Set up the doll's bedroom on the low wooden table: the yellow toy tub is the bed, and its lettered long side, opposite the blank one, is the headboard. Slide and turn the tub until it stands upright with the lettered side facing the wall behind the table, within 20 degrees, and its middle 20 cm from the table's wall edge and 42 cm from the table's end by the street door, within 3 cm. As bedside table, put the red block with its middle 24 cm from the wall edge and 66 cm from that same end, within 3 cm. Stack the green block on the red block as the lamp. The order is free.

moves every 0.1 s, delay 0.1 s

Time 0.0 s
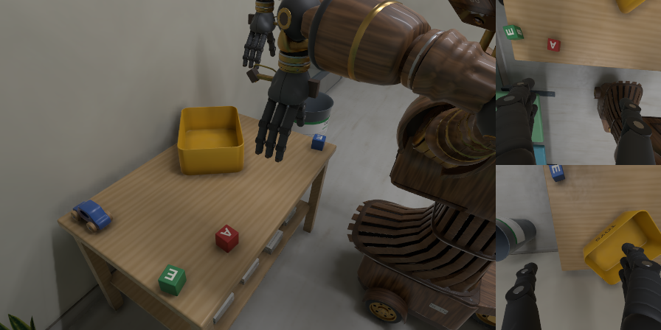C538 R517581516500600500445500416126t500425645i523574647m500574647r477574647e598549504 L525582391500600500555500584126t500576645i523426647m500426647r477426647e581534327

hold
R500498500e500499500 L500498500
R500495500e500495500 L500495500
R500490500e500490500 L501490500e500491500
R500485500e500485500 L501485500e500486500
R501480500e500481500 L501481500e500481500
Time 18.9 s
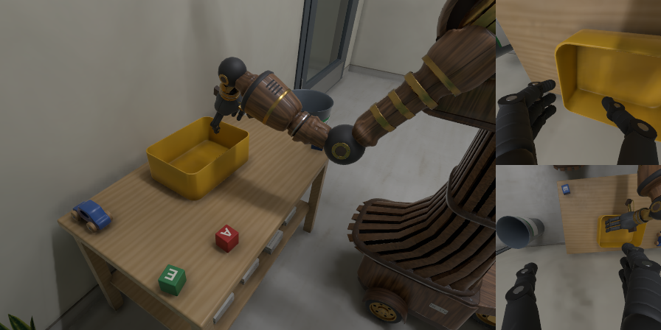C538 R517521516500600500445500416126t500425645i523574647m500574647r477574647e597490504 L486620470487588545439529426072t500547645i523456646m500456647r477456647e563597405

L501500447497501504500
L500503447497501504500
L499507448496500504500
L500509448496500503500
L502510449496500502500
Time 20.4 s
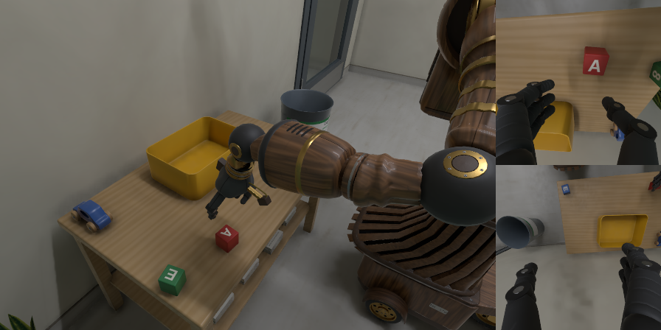C538 R517521516500600500445500416126t500425645i523574647m500574647r477574647e597490504 L491633386478595522435503424073t500547645i523455646m500455647r477455647e570559324

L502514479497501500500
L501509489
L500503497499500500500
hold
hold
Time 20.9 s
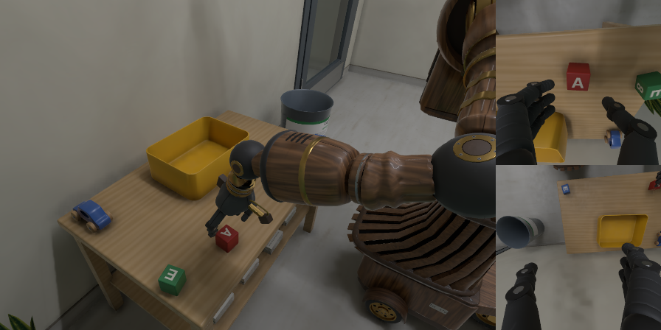C538 R517521516500600500445500416126t500425645i523574647m500574647r477574647e597490504 L491638379478596519435500424073t500547645i523455646m500455647r477455647e570552321

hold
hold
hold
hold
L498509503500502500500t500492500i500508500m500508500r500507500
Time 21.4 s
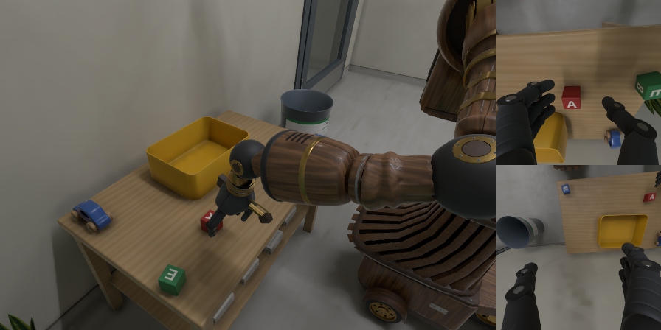C538 R517521516500600500445500416126t500425645i523574647m500574647r477574647e598490504 L492638379478596519435500424073t500547645i523455646m500455647r477455647e570553321

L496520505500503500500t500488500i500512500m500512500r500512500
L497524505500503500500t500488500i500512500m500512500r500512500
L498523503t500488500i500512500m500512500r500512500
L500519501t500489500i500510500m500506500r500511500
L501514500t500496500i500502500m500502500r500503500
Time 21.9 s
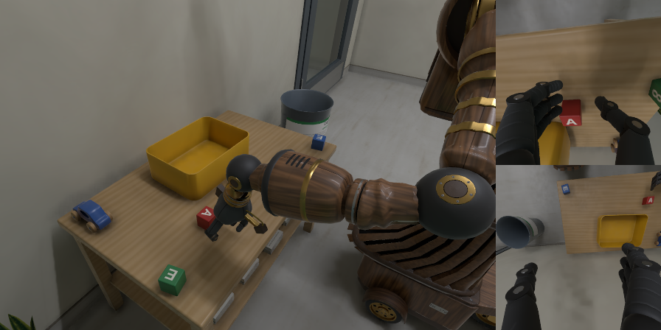C538 R517521516500600500445500416126t500425645i523574647m500574647r477574647e598490504 L490649381479596520432500427046t500534645i523469646m500469647r477469647e574570327

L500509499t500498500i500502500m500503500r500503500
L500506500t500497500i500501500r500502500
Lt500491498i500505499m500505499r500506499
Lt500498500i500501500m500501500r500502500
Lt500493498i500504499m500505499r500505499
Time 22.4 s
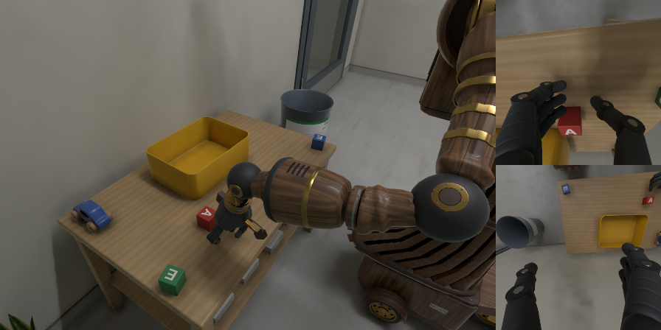C538 R517521516500600500445500416126t500425645i523574647m500574647r477574647e597490504 L490653381478596520432500427034t500526644i523474646m500474646r477475647e576575330

Lt500501500i500500501m500501500r500499500
Lt500506500i500496500m500496500r500494500
L500498500t500516501i500486500m500486500r500485500
L500495500t500521501i500480500m500480500r500480500
L501490500i500484500r500484500
L501485500m500490500
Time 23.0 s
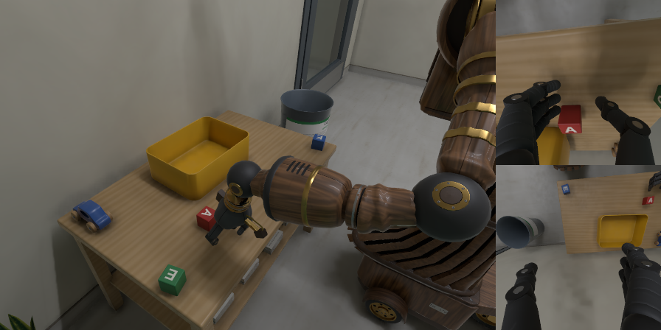C538 R517521516500600500445500416126t500425645i523574647m500574647r477574647e597490504 L490651381478596520432500427060t500539645i523461647m500461646r477461647e576574329

L500478501
L497473503501499501500
L489476513502497503500
L480481524504495504500
L477487527505495505500
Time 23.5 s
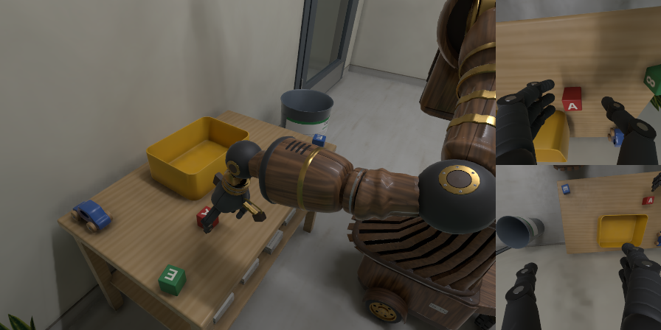C538 R517521516500600500445500416126t500425645i523574647m500574647r477574647e597489504 L487639385475594521434499425073t500546645i523455646m500455646r477455646e572565326

L479491525504495505500
L484497522503495505500
R502497498 L489500516503496504500
L494502507
L497502501500499501500
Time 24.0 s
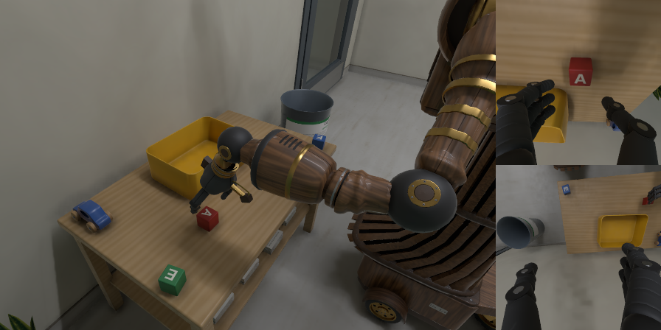C538 R518521516500600500445500416126t500425645i523574647m500574647r477574647e599487503 L478637397466591525440500420073t500546645i523455646m500455646r477455646e570579337

hold
L501499499
L501500499t500496500i500505500m500505500r500504500
R500500501 L500510500500498500500t500488500i500512500m500512500r500512500
L500521501500497500500t500488500i500512500m500512500r500512500
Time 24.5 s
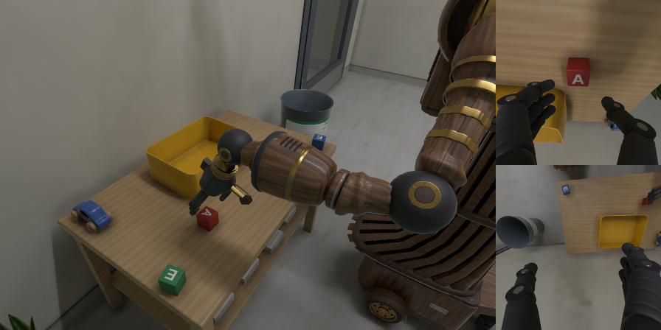C538 R517521515500600500445500416126t500425645i523574647m500574647r477574647e598489503 L477638396465591524441499419070t500545645i523457646m500457646r477457647e571580338

R500500501 L500525501500498500500t500488500i500512500m500512500r500512500
L500524500t500488500i500511500m500511500r500511500
L500520500t500496499i500502500m500502500r500502500
L500515500t500490498i500505499m500505499r500505499
L500510499t500485495i500507498m500508498r500507498
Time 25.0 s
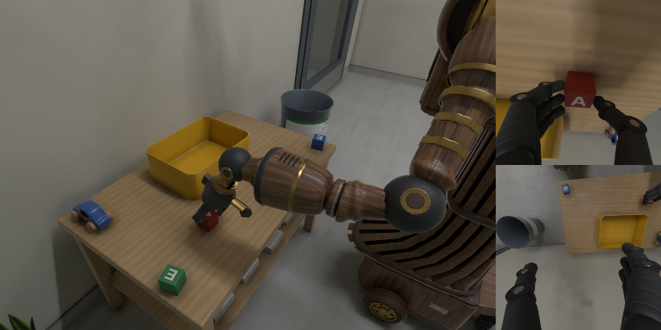C538 R517521516500600500445500416126t500425645i523574647m500574647r477574647e597490504 L477650396465591523443499418043t500532645i523471647m500471647r477471647e574587344

L500506499t500484496i500509498m500509498r500509498
L501504499t500485496r500509498
Lm500509499
hold
hold
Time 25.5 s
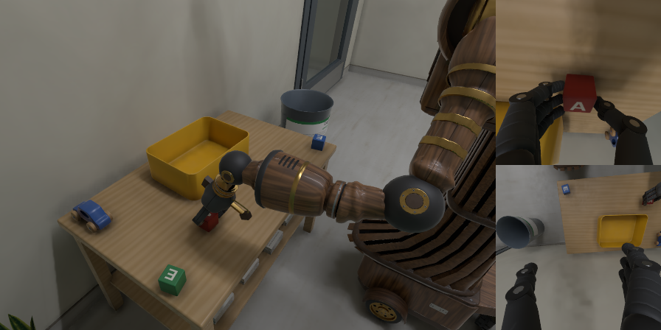C538 R517521516500600500445500416126t500425645i523574647m500574647r477574647e597490504 L477652396464590523443499418040t500529644i523472646m500472646r477472646e574588345

L501494500
L499486500
L488481501501499500500
L477482502501497500500
L466489504501496500500
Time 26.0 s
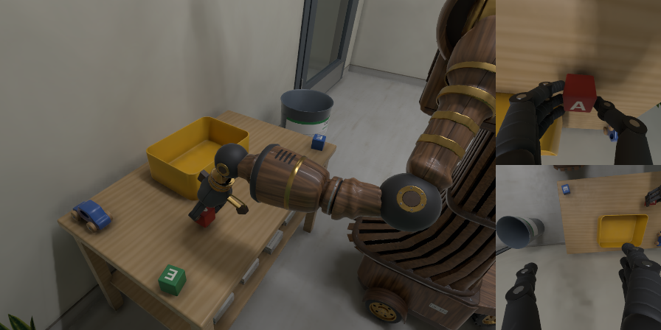C538 R517521516500600500445500416126t500425645i523574647m500574647r477574647e597490504 L473646396464590524445500417040t500530644i523472646m500472647r477472646e572586344

L458496505501495501500
L456498507501495501500
L458497508500495501500
L465498509499495501500
L472501509499495500500
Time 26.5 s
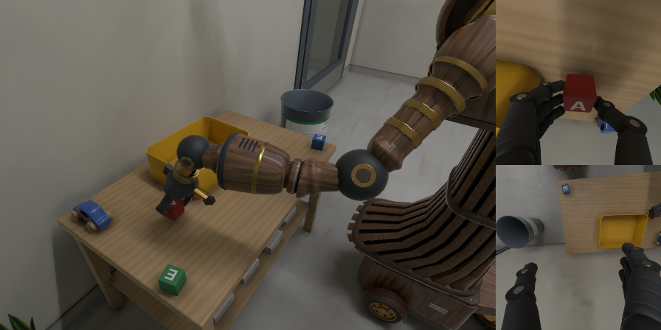C538 R517521516500600500445500416126t500425645i523574647m500574647r477574647e597489504 L451644400462590522452501412040t500530644i523472646m500472647r477472646e558587363

L480505508498496500500
L486509507498497500500
L493513504499498500500
L497514503
L499513502
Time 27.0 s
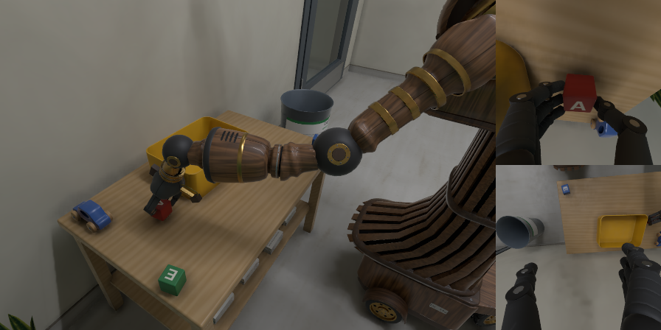C538 R517521515500600500445500416126t500425645i523574647m500574647r477574647e598488503 L443649403462591518457500410040t500530644i523472646m500472647r477472646e549584378

L499510502
L500505501
hold
R500500499
R499500499
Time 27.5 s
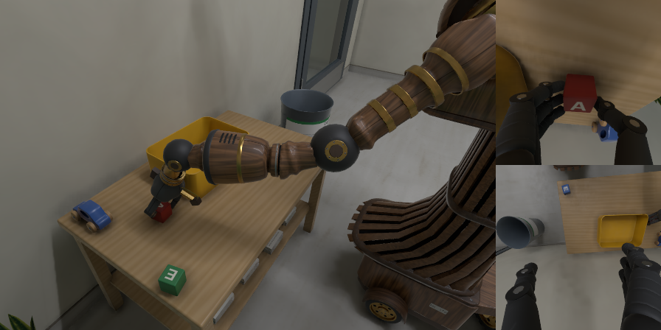C538 R518521516500600500445500416126t500425645i523574647m500574647r477574647e598488504 L443652404461590518457499410040t500530644i523472646m500472647r477472646e548584380

R498500499
L501504500
L501504499
R499500499
hold
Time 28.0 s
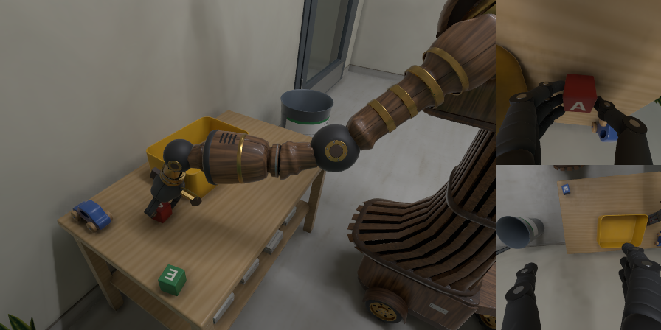C538 R517521516500600500445500416126t500425645i523574647m500574647r477574647e597490504 L443652404461590518457500410040t500530644i523472646m500472647r477472646e548584380

hold
L501503500t500489498i500506499m500507498r500506499
L501502499t500496500i500502500m500502500r500502500
L501501499t500501500i500499500m500499500r500499500
L501499499t500502500i500498500m500498500r500498500
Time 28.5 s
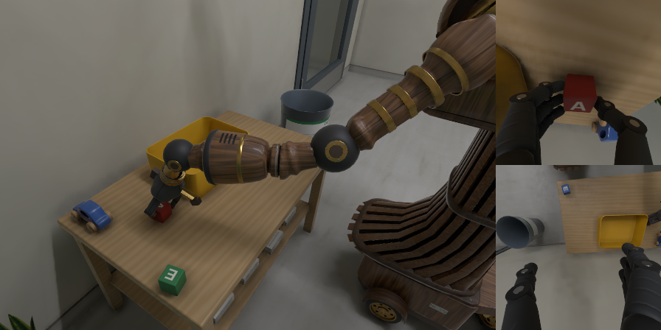C538 R517521516500600500445500416126t500425645i523574647m500574647r477574647e597490504 L443651403461590518457500410041t500530645i523472646m500471647r477472646e548584380

L501493499t500503500i500497500m500497500r500497500
L501485499t500504500i500496500m500496500r500496500
L501474499t500512500i500488500m500488500r500488500
L502468496500499500500t500513500i500486500m500486500r500487500
L506472480500499499500t500511500r500489500
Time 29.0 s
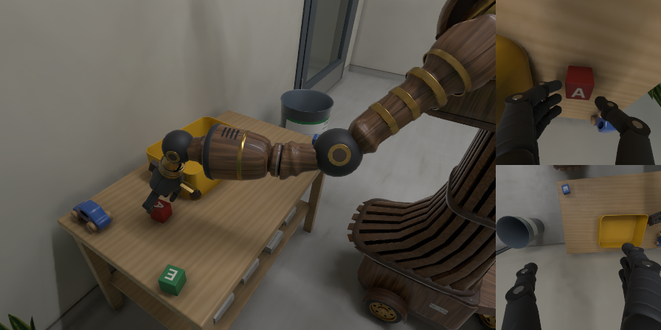C538 R517521516500600500445500416126t500425645i523574647m500574647r477574647e598489504 L443643403461591518457499410056t500538645i523464646m500463647r477463647e549584377

L511481463500499497500i500494500
L514488453499499496500
L515493450499498497500t500502500
L516496449499498497500
L517497449499498496500
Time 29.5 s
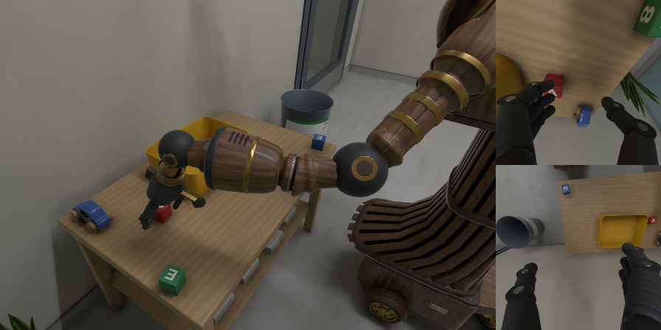C538 R517521516500600500445500416126t500425645i523574647m500574647r477574647e598489504 L450636381465593515460500408073t500546645i523455646m500455647r477456646e554580358

L517497451499499496500
L517497453498499497500
L516498457498498497500
L514500463499498497500
L512506471499499498500
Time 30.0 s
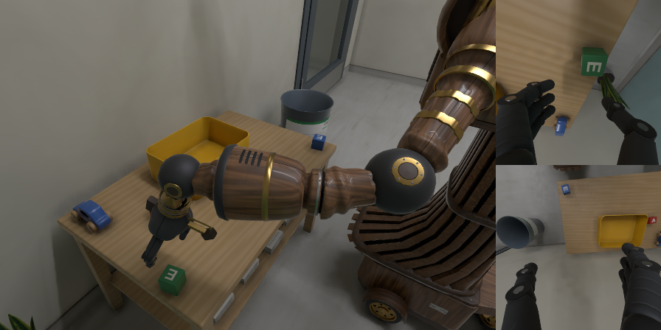C538 R517521516500600500445500416126t500425645i523574647m500574647r477574647e598489504 L459634356471595511463500407073t500546645i523455646m500455647r477455646e560570339

L508510480499499499500
L504507489
hold
L501500500
hold
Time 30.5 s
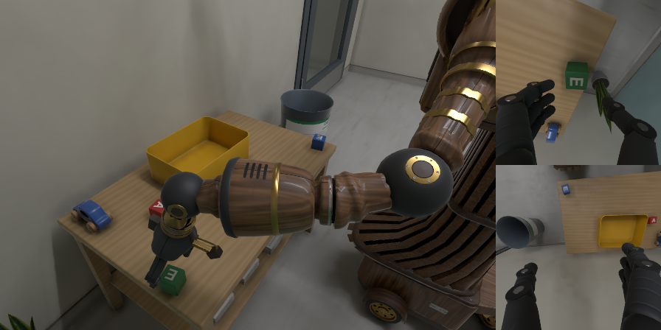C538 R517521516500600500445500416126t500425645i523574647m500574647r477574647e598489504 L462637348472595510464499407073t500546645i523455646m500455647r477455646e562567334

L500501501t500495500i500505500m500504500r500504500
L500510502500498499500t500488500i500512500m500512500r500512500
L501521503500497499500t500488500i500512500m500512500r500512500
L501525502500497500500t500488500i500512500m500512500r500512500
L500524501t500488500i500511500m500511500r500511500
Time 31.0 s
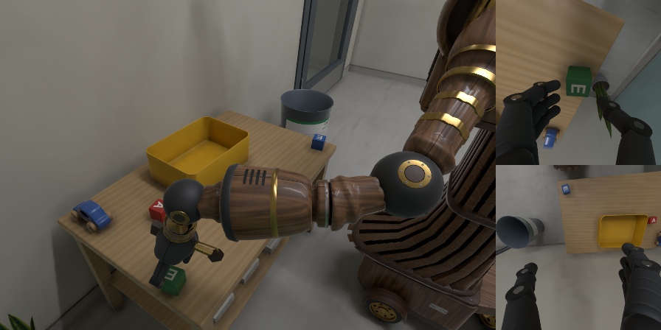C538 R517521516500600500445500416126t500425645i523574647m500574647r477574647e598489504 L462644349473596509467500406054t500537645i523466646m500465647r477466647e562570337

L500520500t500496500i500502500m500502500r500502500
L500515500t500498500i500502500m500503500r500502500
L501510499t500497500i500501500r500502500
L501507500t500490498i500506499m500506499r500506499
Lt500484496i500508498m500509498r500509498
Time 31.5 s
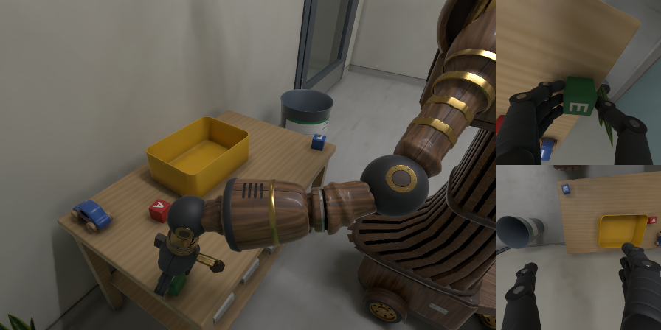C538 R517521516500600500445500416126t500425645i523574647m500574647r477574647e598489504 L462652349472596509468500405042t500531645i523471647m500471647r477471647e561575342

L500501500t500483495i500509498m500509498r500510498
Lt500483495m500509498r500510498
hold
L500499500
L500490500
L499480502
L495474511500502500500
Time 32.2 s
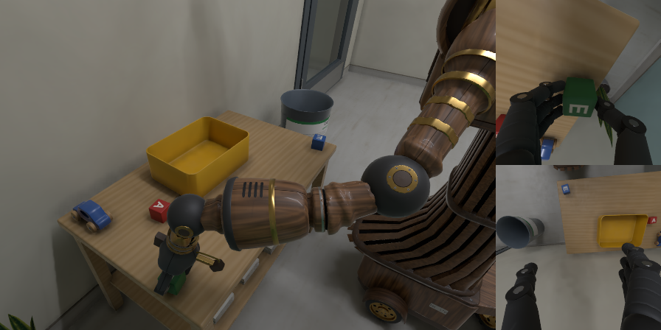C538 R517521516500600500445500416126t500425645i523574647m500574647r477574647e598489504 L462650349472596509468499405040t500530645i523473646m500472647r477472646e562575342

L490474523500503500500
L485479535500503500500
L482485543500504499500
L481488546501504500500
L482488547501504500500
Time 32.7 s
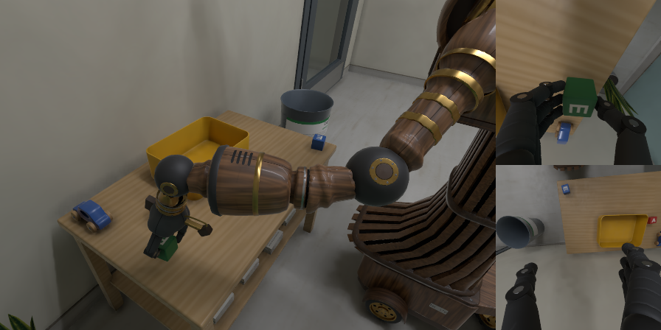C538 R517521516500600500445500416126t500425645i523574647m500574647r477574647e598489504 L455639366473596511462500407040t500530645i523473646m500472647r477472646e556575348

L483488547500504500500
L484489547500504500500
L486492545500503501500
L487495543500503501500
L490500537499503500500
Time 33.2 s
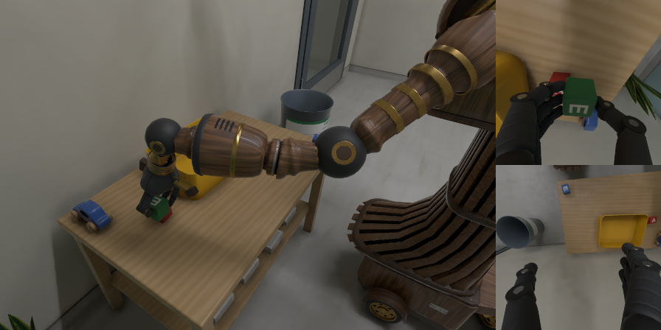C538 R517521516500600500445500416126t500425645i523574647m500574647r477574647e598489504 L446634391473595513456500410040t500530645i523473646m500472647r477472646e547578369

L492505531499503500500
L495512521
L497516512
L499515505
L500511501
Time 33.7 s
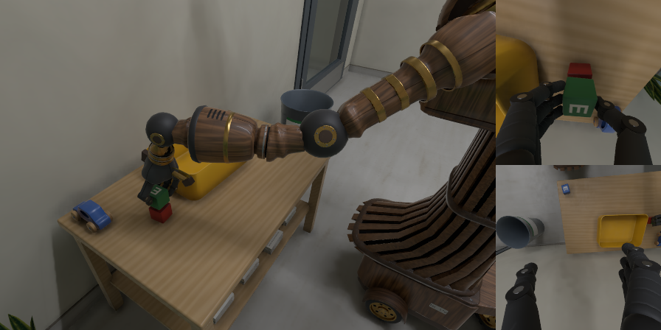C538 R517521516500600500445500416126t500425645i523574647m500574647r477574647e598489504 L442640404474596513453500412040t500530645i523473646m500472647r477472646e542577383

L500505500
hold
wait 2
Lt500492498i500504499m500505499r500505499
L501500499t500501500i500501500m500501500r500501500
Lt500502500i500498500m500498500r500498500
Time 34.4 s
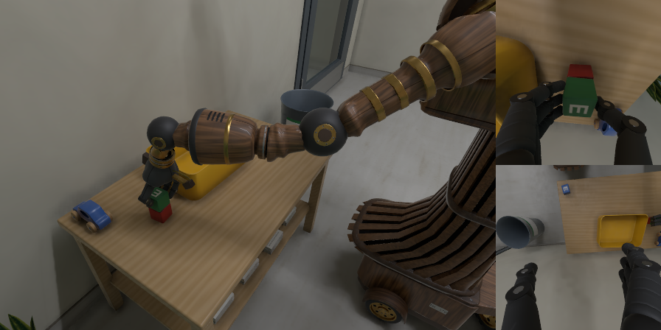C538 R517521516500600500445500416126t500425645i523574647m500574647r477574647e598489504 L442642404474596514453500412040t500530645i523472646m500472647r477472646e542577384

L500498500t500502500i500497500m500497500r500497500
L500492500t500503500i500496500m500496500r500496500
L500484500t500508500i500492500m500492500r500492500
L501476500t500515500i500484500m500485500r500485500
L502471500t500522500i500478500m500478500r500478500
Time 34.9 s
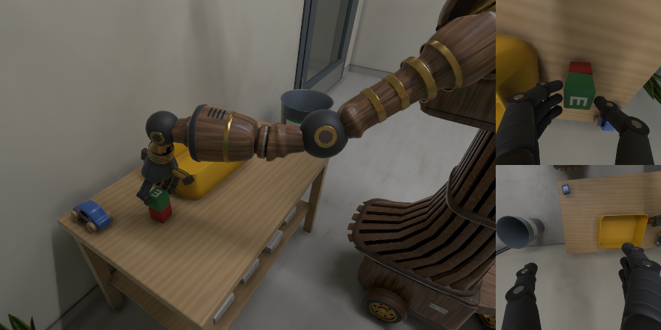C538 R517521516500600500445500416126t500425645i523574647m500574647r477574647e598489504 L443637404474596513453500412052t500536645i523466646m500466647r477466647e542577383

L506468499500501500500t500525500i500474500m500475500r500475500
L512468498t500529500i500475500m500473500r500473500
L519471499t500522500i500482500m500482500r500482500
L523476499t500514500i500490500m500489500r500489500
L524480499i500492499m500494499r500494499
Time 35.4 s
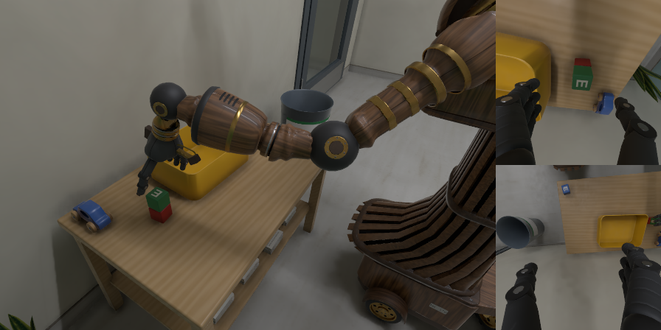C538 R517521516500600500445500416126t500425645i523574647m500574647r477574647e598489504 L449621403473595513452499412122t500570646i523432647m500431647r477431647e545578375

L523482499t500504499
L521484499i500497500
L518486499r500499500
L510492499
L503497500
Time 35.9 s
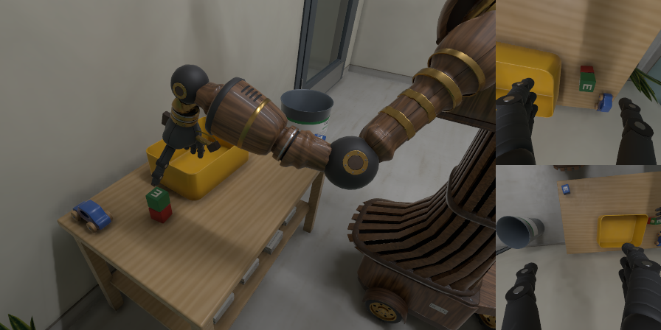C538 R517521516500600500445500416126t500425645i523574647m500574647r477574647e598489504 L460612403473595513452499412126t500575645i523426646m500427646r477426646e551580363

hold
hold
hold
hold
hold
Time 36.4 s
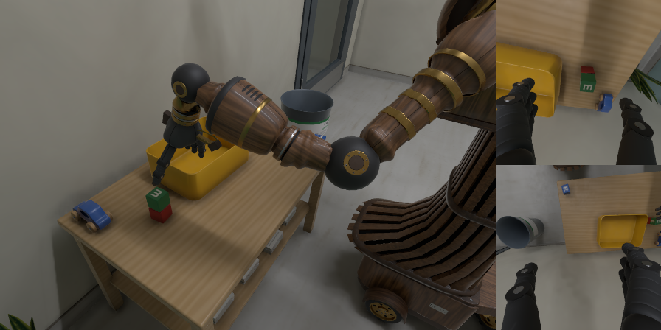C538 R517521516500600500445500416126t500425645i523574647m500574647r477574647e598489504 L460612403474596514452500412126t500575645i523426647m500426646r477426647e551580362

hold
hold
hold
hold
hold
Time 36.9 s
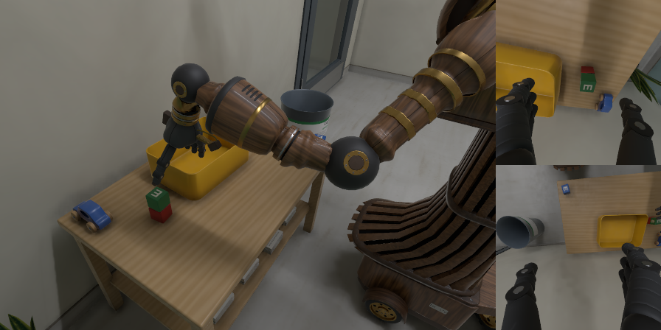C538 R517521516500600500445500416126t500425645i523574647m500574647r477574647e598489504 L460612403474596514452500412126t500575645i523426647m500426646r477426647e551580362

done
